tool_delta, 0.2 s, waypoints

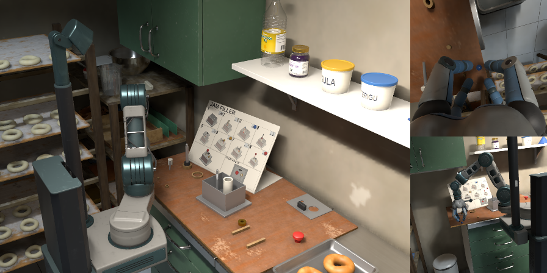R -290 1061 1895, 0 100 0, -89 0 45, 42, tips 0 -29 157, 30 0 157, 0 31 158, -31 0 158. Base. Camera 1117, 0 43 90, 100 0 0

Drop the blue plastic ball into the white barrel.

R500500516499501500492t500504500i494500500m500494500r506500500 B500500500
